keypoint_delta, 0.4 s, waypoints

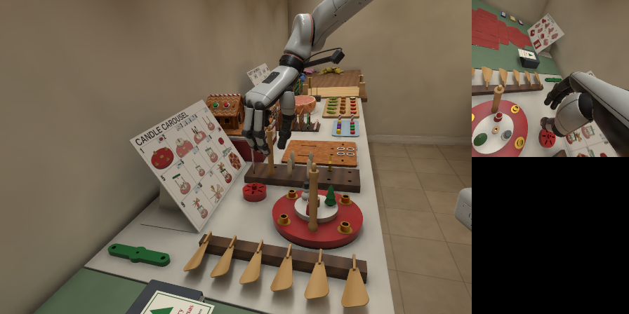R 68 275 673, -1 100 -3, -88 -3 -47, 32, tips 21 40 177, 34 93 178, 9 93 178, -14 57 94, -30 56 84. Base. Camera 485, -4 41 91, 100 10 0

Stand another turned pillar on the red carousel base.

R512523654503501492484499520t500500500i500500500m500500500r500500499l500500500 B500500500
